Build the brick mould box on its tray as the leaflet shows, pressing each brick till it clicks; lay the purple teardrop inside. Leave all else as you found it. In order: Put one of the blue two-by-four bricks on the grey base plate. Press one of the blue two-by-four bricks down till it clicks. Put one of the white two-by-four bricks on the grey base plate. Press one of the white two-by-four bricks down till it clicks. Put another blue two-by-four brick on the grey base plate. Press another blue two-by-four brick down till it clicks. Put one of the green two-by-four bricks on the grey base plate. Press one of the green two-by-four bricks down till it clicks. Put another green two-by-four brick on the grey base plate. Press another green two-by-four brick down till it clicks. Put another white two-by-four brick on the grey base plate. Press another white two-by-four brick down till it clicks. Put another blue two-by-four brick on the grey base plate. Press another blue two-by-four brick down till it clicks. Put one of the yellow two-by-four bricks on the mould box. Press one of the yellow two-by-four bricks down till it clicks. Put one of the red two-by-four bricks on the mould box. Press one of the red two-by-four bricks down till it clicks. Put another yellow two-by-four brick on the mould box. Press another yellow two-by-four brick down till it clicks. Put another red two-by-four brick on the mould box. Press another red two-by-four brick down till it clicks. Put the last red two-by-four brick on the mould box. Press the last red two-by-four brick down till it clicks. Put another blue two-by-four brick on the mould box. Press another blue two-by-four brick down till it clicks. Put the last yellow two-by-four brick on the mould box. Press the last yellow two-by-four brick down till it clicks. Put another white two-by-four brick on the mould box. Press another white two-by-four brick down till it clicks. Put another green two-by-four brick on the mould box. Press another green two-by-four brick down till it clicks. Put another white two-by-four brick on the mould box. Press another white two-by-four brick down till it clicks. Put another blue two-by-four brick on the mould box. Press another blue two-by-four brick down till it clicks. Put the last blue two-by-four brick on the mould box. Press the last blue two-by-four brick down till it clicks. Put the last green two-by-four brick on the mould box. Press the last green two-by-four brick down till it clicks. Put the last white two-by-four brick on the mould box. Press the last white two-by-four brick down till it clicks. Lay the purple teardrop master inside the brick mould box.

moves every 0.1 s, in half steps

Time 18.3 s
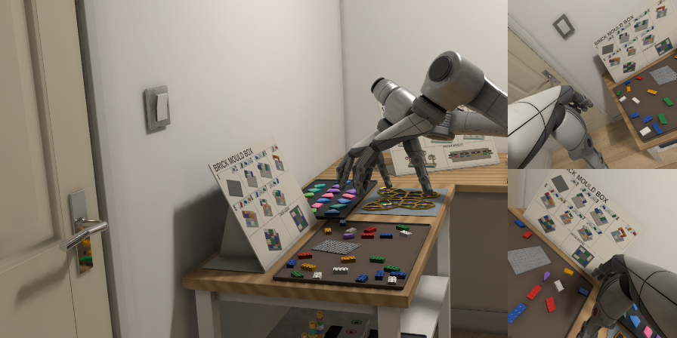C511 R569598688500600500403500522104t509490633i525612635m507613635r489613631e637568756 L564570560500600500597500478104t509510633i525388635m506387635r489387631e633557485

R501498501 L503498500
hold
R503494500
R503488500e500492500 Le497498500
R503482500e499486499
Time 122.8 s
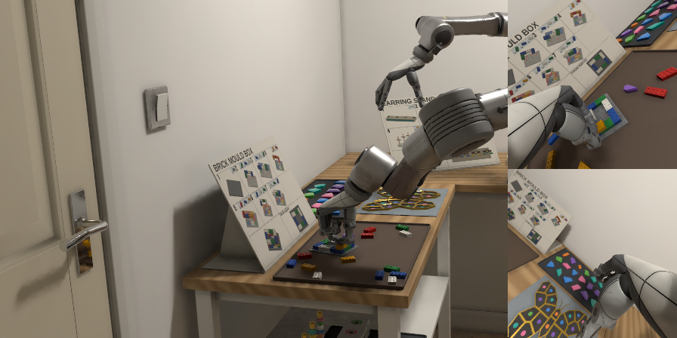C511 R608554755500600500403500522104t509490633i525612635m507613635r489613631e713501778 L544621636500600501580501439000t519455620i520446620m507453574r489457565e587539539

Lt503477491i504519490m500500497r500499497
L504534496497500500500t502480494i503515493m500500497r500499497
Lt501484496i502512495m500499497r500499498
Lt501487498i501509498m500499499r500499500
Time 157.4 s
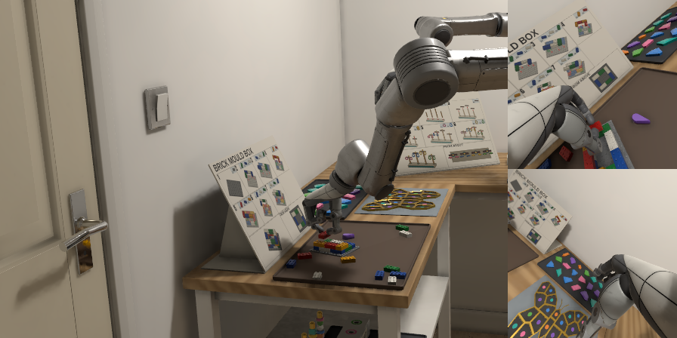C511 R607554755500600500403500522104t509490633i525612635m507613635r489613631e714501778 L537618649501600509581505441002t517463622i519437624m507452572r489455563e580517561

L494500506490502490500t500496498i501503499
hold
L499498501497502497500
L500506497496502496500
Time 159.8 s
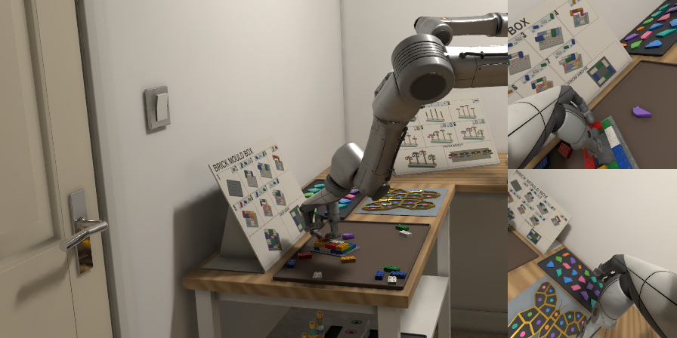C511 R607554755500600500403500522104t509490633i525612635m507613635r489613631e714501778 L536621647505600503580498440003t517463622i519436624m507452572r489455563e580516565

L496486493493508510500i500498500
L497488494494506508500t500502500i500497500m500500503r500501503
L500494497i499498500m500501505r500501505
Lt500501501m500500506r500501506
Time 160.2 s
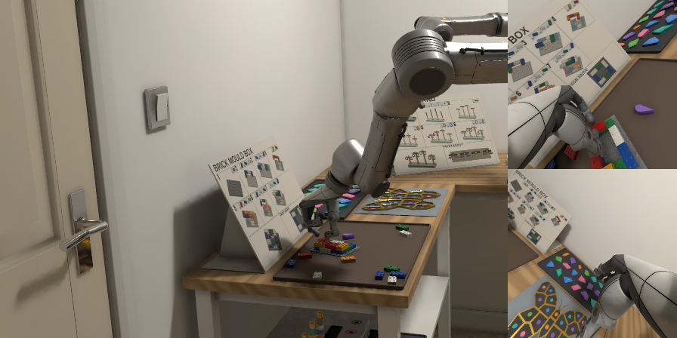C511 R607554755500600500403500522104t509490633i525612635m507613635r489613631e714501778 L535619647500600500578500437006t517465622i519433624m507453575r489456566e580513565

Lm500500505r500500505
Lt500500501i500502500m500500504
Lt501496500i501505500r500500502
Lt501495500i501506500
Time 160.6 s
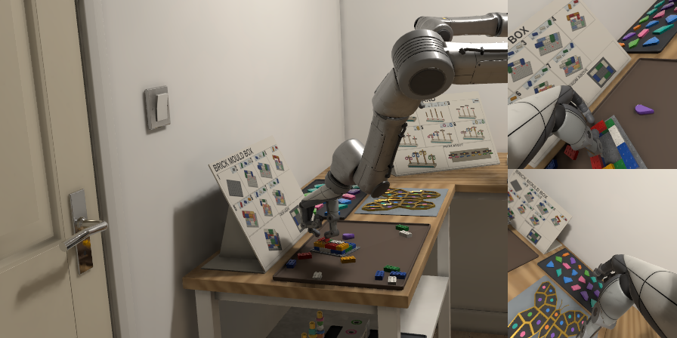C511 R607554755500600500403500522104t509490633i525612635m507613635r489613631e714501778 L535619647500600500578500437003t517464622i519435624m507453580r489456571e580513565

Lt501495500i501506500
Lt501495500i500506500
Lt501495500i500506500
Lt501495500i500505500
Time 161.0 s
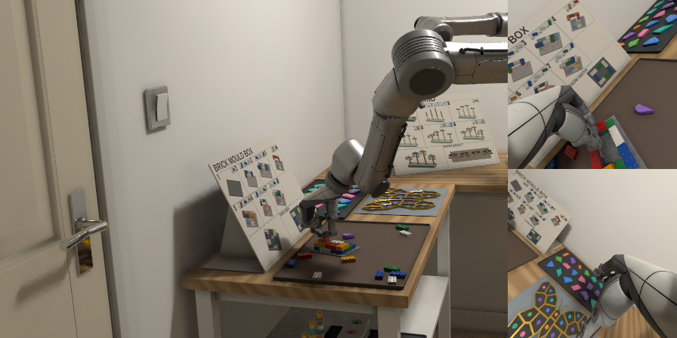C511 R607554755500600500403500522104t509490633i525612635m507613635r489613631e714501778 L535619647500600500578500437000t518457623i519442624m507453580r489456572e580513565

L503508497t500497499i500503498
L503518497t501490496i502511494m500500498r500500498
L501524499t502487494i503513492m500500496r500500497
L501528499t502480491i504518489r500500497
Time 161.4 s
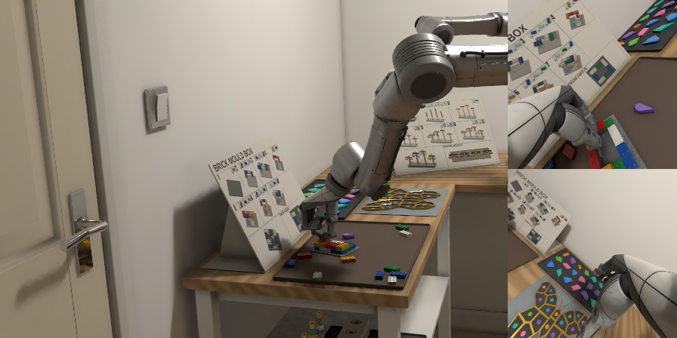C511 R607554755500600500403500522104t509490633i525612635m507613635r489613631e714501778 L535620647500600500578500437000t519456621i520445622m507453578r489456569e580515565

L503534497500500500500t503476489i505521486m500500496r500500497e498530510
L503538497t503477490m500500497r500500497
Lt502477491i504520488m500500497r500500497
Lt502477491m500500497r500500497
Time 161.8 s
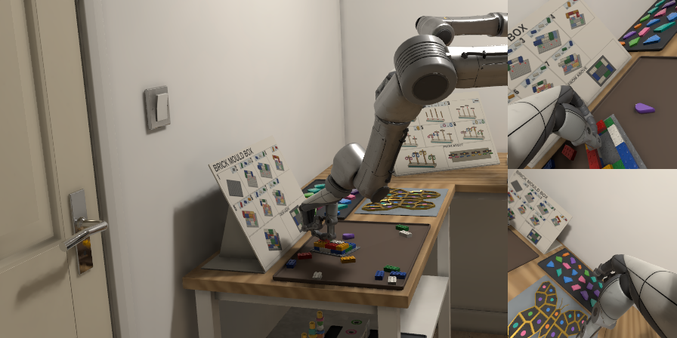C511 R608554755500600500403500522104t509490633i525612635m507613635r489613631e713501778 L535621647499600501578501437000t519456620i520446621m507453574r489456566e580517566

Lt502477491m500500497r500499497
Lt499503503i499499503m499500507r500500506
L506530497t499505503i498491503m499500505r500501506
L506514497t498508503i498488503r500501506
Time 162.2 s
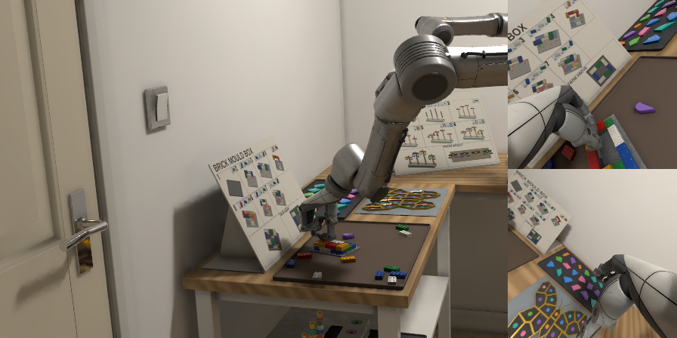C511 R607554755500600500403500522104t509490633i525612635m507613635r489613631e713502778 L535621647499600501578501437000t519457619i520445620m507453578r490457570e580516566

L507492496t498512503i498484503m500500503r500500502
L506478497t497515504i497485504m500500502
L503470494500502500500t498513503m500500502
L499462490500516500500t499504501i499498501
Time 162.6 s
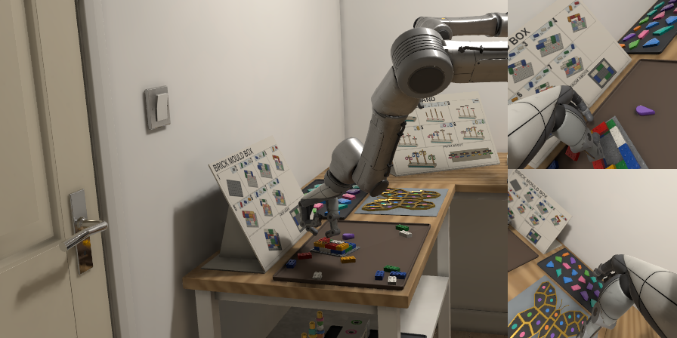C511 R607554755500600500403500522104t509490633i525612635m507613635r489613631e714501778 L535617647500600500577500436014t516472623i518429624m507453580r490457571e580513565

L491460481500530500500t500499500
L477466470501542501500t500497499
L467476460500550500500i500501499
L460488452500552500500
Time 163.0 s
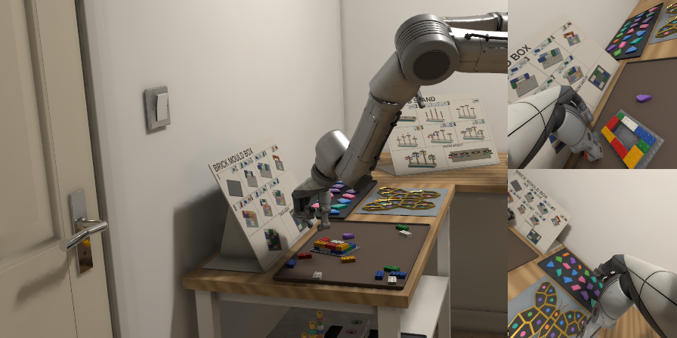C511 R607554755500600500403500522104t509490633i525612635m507613635r489613631e714501778 L531612641500600500557500418012t516469622i518430624m507453580r490457571e581507562

L459494451501552499500t500499500
L464510451501552499500
L470518460500548500500e494554511
L479522470500538500500e494566506
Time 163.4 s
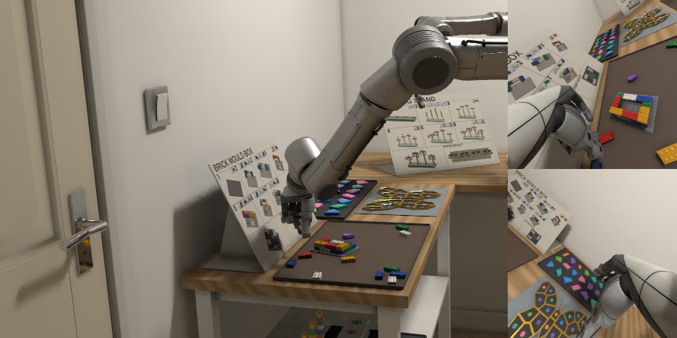C511 R607554755500600500403500522104t509490633i525612635m507613635r489613631e714501778 L522614632499600500521500402011t517469622i518430623m507453580r490457571e581511563

L488522478500526500500e496562504
L496512487500514500500
hold
L503498500
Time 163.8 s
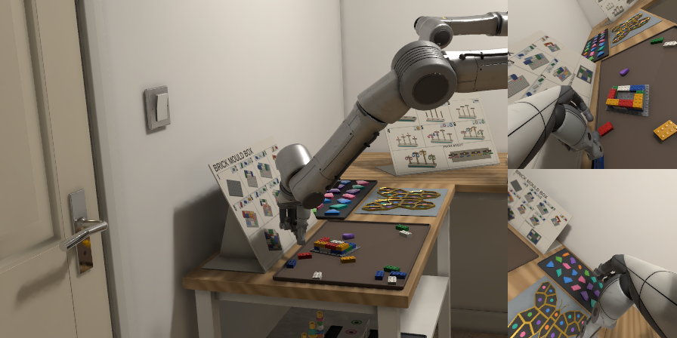C511 R607554755500600500403500522104t509490633i525612635m507613635r489613631e714500778 L521616630500600500511500401011t517469622i518430623m507453580r490457571e580518563

L503498500501500499500
hold
hold
hold
hold
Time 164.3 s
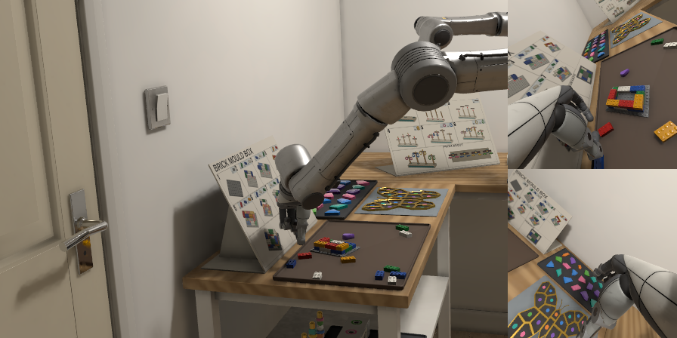C511 R607554755500600500403500522104t509490633i525612635m507613635r489613631e714501778 L521616630500600501511501401011t517468622i518430623m507453580r490457571e580518563

L510510502500502500500
L517522503499504501500e499530499
L518532502e500544492
L511530497e500542494
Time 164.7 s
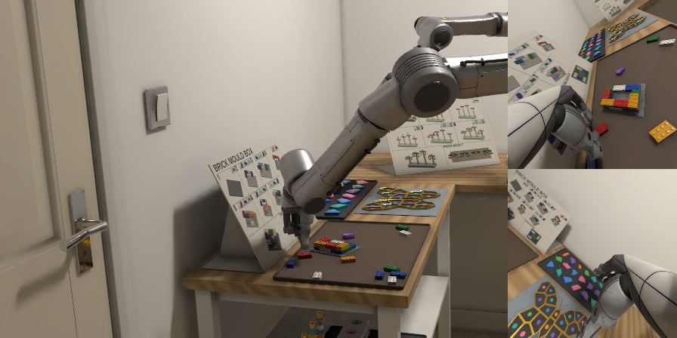C511 R607554755500600500403500522104t509490633i525612635m507613635r489613631e714501778 L523620631500600500509500400011t517468622i518430623m507453580r490457571e580522562

L506524497e501534501
L504518499
L503510500
L501504499
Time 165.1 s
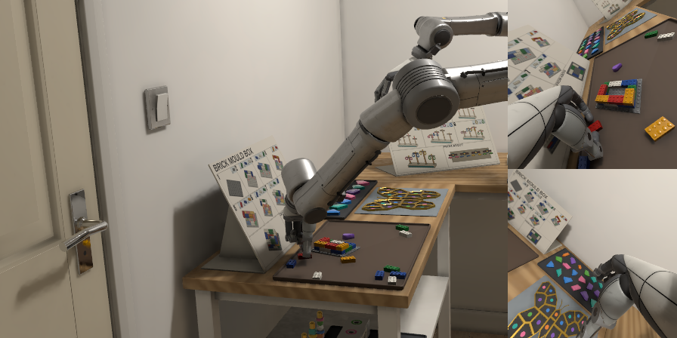C511 R607554755500600500403500522104t509490633i525612635m507613635r489613631e714501778 L523625631500600500510500400011t517468622i518430623m507453580r490457571e581527561

hold
L503500497
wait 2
Lt500498500i500501500
Lt501495500i501505500
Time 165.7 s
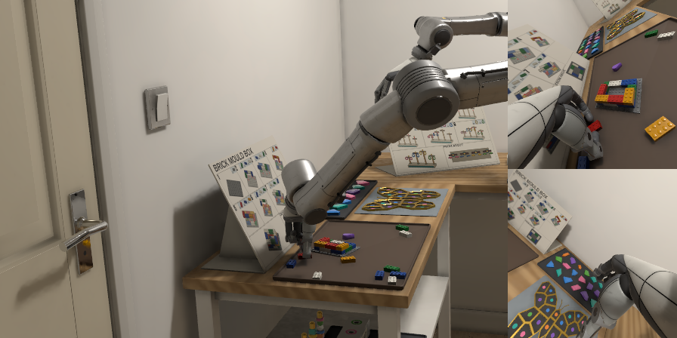C511 R607554755500600500403500522104t509490633i525612635m507613635r489613631e714501778 L523625631500600500510500400010t517468622i518430623m507453580r490457571e581527561

Lt501495500
Lt501495500i501505500
Lt500498499i500501499
Lt500496499i500504499m500500498r500500498
